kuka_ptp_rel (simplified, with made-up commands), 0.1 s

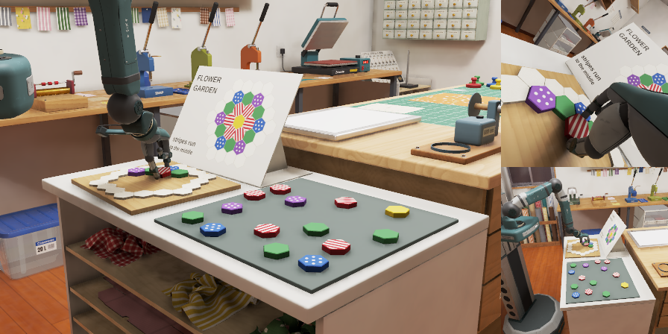R joints -44 64 109 -42 -4, 446 394 36, 17 11 -98, 67 72 20, 24, tips 15 20 124, 15 73 125, 6 44 65. Torso joints 748. Base. Camera 137 -961 399, 36 90 -25, 92 -38 -1

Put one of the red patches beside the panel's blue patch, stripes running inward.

GRIP(9.3)
SET_thumb({thumb_x -0.3, thumb_y -3.3, thumb_z 0.3})
SET_index({index_x 0.0, index_y 3.0, index_z 0.3})
SET_middle({middle_x 0.0, middle_y 1.0, middle_z 0.1})
